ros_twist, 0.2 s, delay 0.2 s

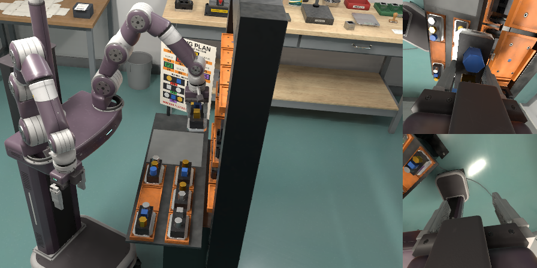R 275 -290 360, 0 1 -100, -1 -100 -1, 94. L 411 323 377, 7 3 -100, 90 42 7, 56. Base. Camera 1048 -1012 1399, -33 72 -60, 88 46 7

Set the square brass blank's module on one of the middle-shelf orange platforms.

right_twist: {linear: {x: 0.000, y: 0.000, z: 0.000}, angular: {x: 0.00, y: 0.00, z: 0.00}}
right_gripper: {position: 0.094}
left_twist: {linear: {x: 0.118, y: 0.057, z: 0.013}, angular: {x: 0.20, y: -0.43, z: -0.01}}
left_gripper: {position: 0.046}
cmd_vel: {linear: {x: 0.000, y: 0.000}, angular: {z: 0.00}}
